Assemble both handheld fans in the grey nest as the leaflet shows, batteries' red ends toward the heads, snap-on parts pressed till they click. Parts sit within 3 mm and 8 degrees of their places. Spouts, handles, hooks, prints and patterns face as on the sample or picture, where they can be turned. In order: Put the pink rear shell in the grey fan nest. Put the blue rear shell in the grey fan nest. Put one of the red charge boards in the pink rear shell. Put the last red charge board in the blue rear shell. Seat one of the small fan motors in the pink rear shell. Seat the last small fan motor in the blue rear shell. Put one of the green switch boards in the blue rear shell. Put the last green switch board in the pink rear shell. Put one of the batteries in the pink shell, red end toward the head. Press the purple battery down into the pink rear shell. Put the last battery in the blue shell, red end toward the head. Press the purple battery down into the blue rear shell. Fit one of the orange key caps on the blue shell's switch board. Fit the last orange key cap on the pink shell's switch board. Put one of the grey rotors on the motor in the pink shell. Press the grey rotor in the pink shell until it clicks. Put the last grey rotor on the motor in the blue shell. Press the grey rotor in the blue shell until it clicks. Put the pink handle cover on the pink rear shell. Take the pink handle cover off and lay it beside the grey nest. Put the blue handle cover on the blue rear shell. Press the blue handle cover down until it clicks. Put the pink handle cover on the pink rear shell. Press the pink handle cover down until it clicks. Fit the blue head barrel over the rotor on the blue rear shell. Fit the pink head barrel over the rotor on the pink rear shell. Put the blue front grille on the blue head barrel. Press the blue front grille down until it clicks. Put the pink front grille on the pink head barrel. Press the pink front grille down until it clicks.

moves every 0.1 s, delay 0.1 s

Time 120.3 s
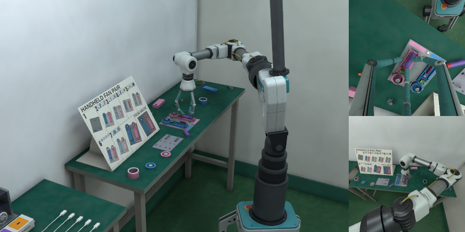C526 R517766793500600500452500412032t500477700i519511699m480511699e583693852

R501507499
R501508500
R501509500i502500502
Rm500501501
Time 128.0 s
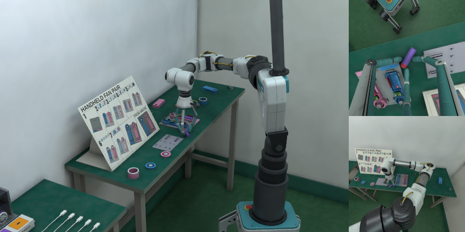C526 R511772753500600500405500470032t500478700i520511700m480511700e547705834

Rt500506500i495497500m505497500
Rt500501500i495497500m501499500
Rt500503499i498498499m503498499
Rt500507497i495496497m508494497
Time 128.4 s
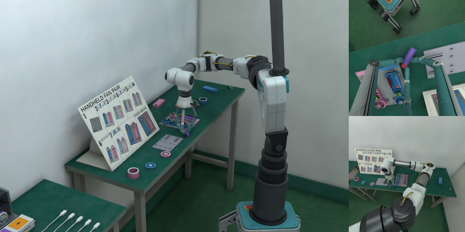C526 R511772753500600500405500470024t500481700i515509700m484510700e547705834

Rt500512496i490493496m512492495
Rt500513496i489491495m512491495
Rt500512496i490492496
Rm506492497
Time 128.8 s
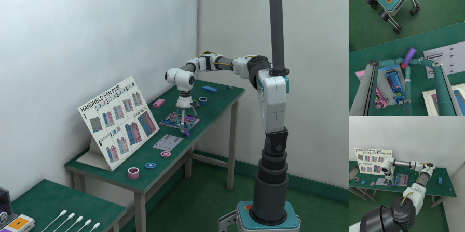C526 R511772753500600500405500470016t500483699i510509698m491509698e547705834

Ri494492497
Ri496491498m505491498
hold
hold
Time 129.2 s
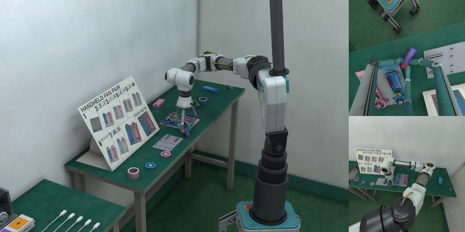C526 R511772753500600500405500470015t500483699i509509698m491509698e547705834

R501494499i496491497m504490497
R501488499
R501482499500501500500
R500480499500503500500i497491497m503490497
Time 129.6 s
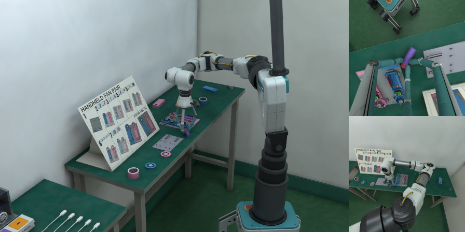C526 R511770753500600500405500470015t500482699i509508698m491508698e546704834

R500483500500510500500
R499488501500519500500
R499493503500530500500i498491498m502490498
R499496504500538500500
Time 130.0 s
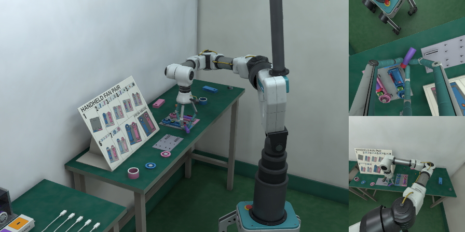C526 R511766754500600500401500483015t500482699i509508697m491508698e546703834

R499496505500543500500e507497506
R498496505500546500500e507496506
R498496505500547500500
R498496505500548500500i499491499m501490498
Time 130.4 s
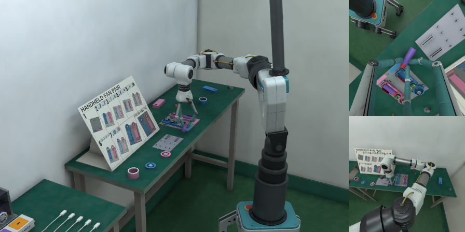C526 R510765756500600500405500530015t500482699i509507697m491507698e548702835

R498496505500548500500
R498496505500548500500
R498496505500548500500
R498496505500548500500
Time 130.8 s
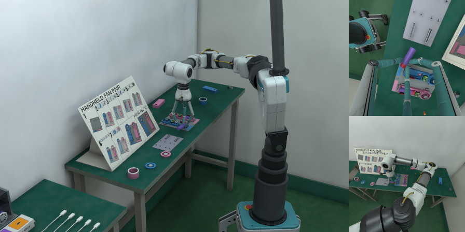C526 R509764758500600500434501575015t500481699i509507698m491507698e549702836

R498496505501549500500
R498496505501549500500
R498496505501548500500
R499497505500548501500e506497504
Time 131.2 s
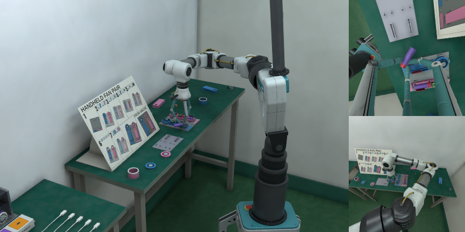C526 R508763760500600500483500598015t500481699i509507698m491507698e550702837

R499496505500548501500e506496505
R498496505500548500500
R498496505500548500500
R498496505500548500500
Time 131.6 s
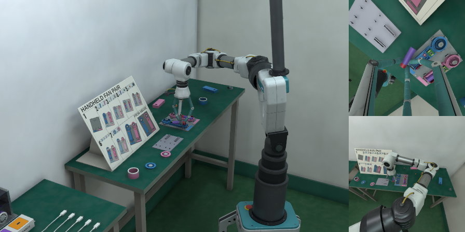C526 R508762761500600500536500593015t500481699i509507698m491507698e551702838

R498496505500549500500
R498496505500549500500
R498496505500548500500
R498496505500548500500
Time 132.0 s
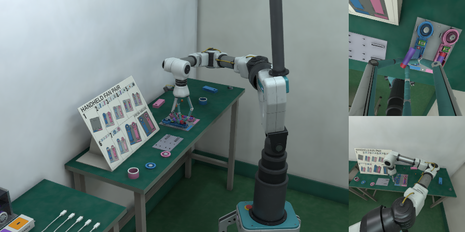C526 R506761763500600500579500561015t500481699i509507698m491507698e552702839

R498496505501548500500
R498496505501548500500e505497504
R498496505500548500500
R498496505500548500500
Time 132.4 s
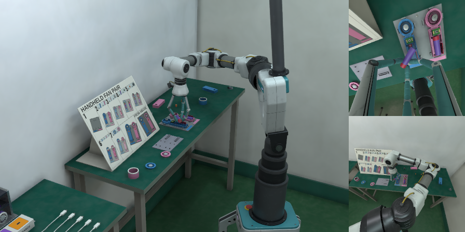C526 R506761765500600500599500512015t500481699i509507698m491507698e553701839

R498496505500548500500t500514495i500490498
R498496505500549500500
R498496505500549500500
R498496505500548500500
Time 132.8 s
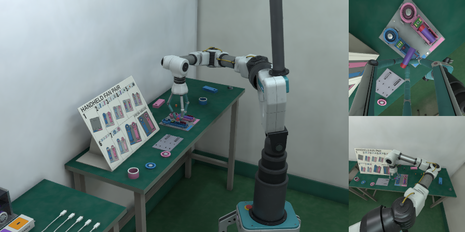C526 R505760767500600500591500458016t500481699i510507698m491507698e554701840

R498496505501548500500
R498496504501548500500
R498496504500548500500e505496504
R498496505500548500500
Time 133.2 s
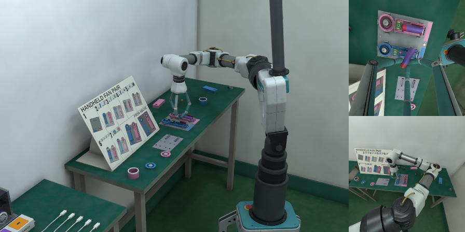C526 R504759769500600500556500417016t500481699i510507698m491507698e555701840

R498496505500548500500
R499496505500548500500
R499496505500548500500
R499497505500547500500
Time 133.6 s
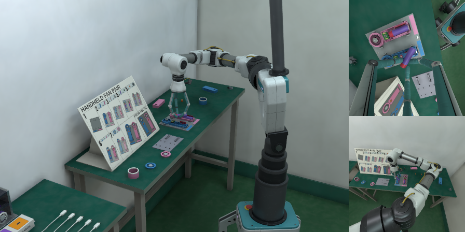C526 R503758771500600500506500400016t500481699i510507698m491507698e556700841

R499502504500542500500
R499508503500535500500
R499516502500524500500
R500521501500515500500
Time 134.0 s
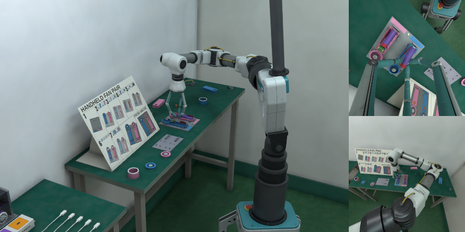C526 R502759773500600500461500408016t500481699i510507698m491507698e557701842

R500520500
R501515499
R501509499
R501505499
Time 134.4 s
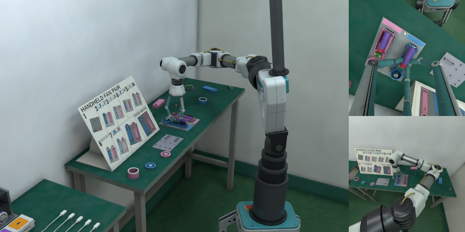C526 R502766773500600500453500412016t500481699i510507698m491507698e558703842

R501502499
hold
hold
R501499499
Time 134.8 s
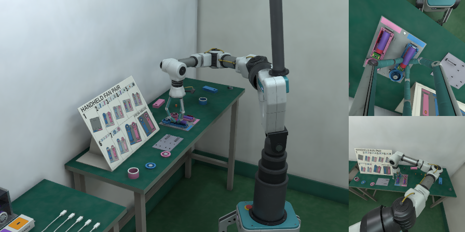C526 R502767773500600500453500412016t500481699i510507698m491507698e558703842

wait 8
R500499499500501499500
R500500498
R499501498499502498500
R499501498
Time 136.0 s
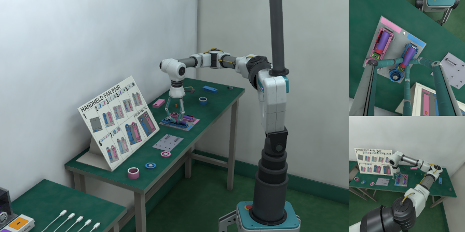C526 R502767773501600499452500412016t500481699i510507698m491507698e557704841

R499502498
R500504498
R501505499
R501505499
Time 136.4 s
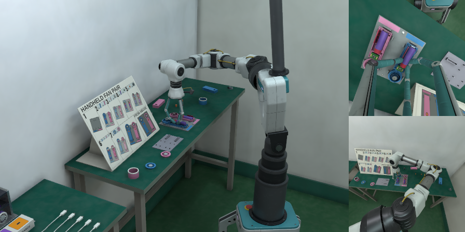C526 R501769773502600499451500413016t500481699i510507698m491507698e557704841

hold
R501501499
hold
hold
R501500499t500508498i499496499m500496500
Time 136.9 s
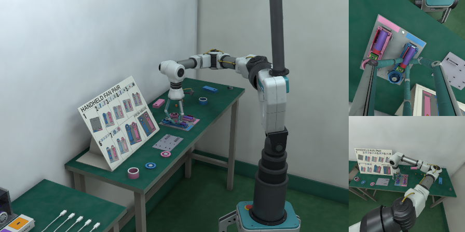C526 R501769773502600499451500413015t500481699i510506698m491507697e557705841

R501499499t500501500i500500501m500500501
Rt500499500i501500500m499500500
R501499499t500499500i502501500m498501500
R501497499t500498500i503501500m497501500
R501494499i504501500m496501500
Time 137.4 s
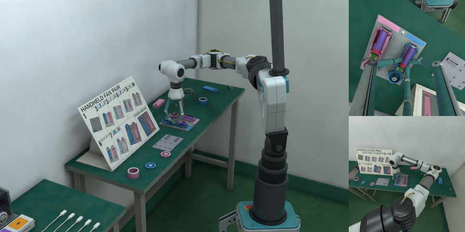C526 R501769773502600499451500413020t500478699i511508698m490508697e557705841

R501491499t500498499m497501500
R501488499t500500499i503502500m496502500
R501488499t500501500i504502501m495502501
R501490499i504502502m495502502
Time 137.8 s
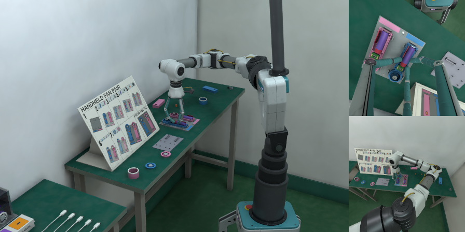C526 R501767773502600499451500413027t500477699i516510698m485510698e557704841

R501493499i503501501
Rm498501501
Ri501501500m499500500
Rm499500500
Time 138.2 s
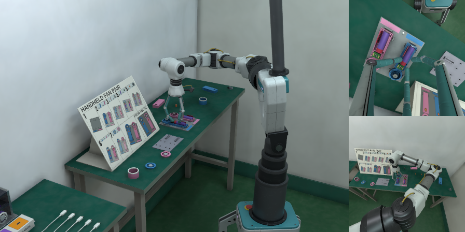C526 R501765773502600499451500413032t500478699i519511699m481511699e557703841

Ri501500500
Ri501500500
R501498499
R501497499
R501495499
R501494499
hold
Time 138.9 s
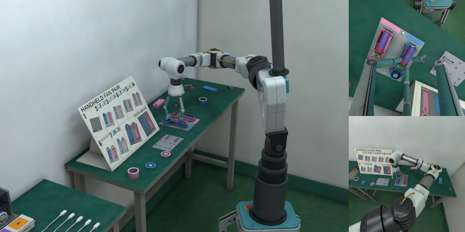C526 R501764773502600499451500413032t500478699i520511699m481511699e556703841

hold
R501498499
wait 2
R506500501
R511501503501501501500
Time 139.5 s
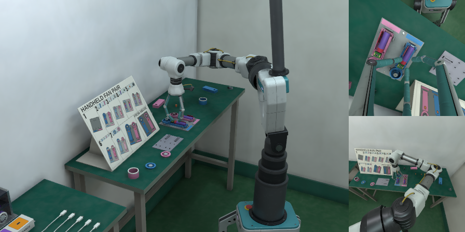C526 R502764773502600499451500413032t500478699i520511699m481511699e557703841

R515503505
R516503506501500502500
R512504504
R507504502
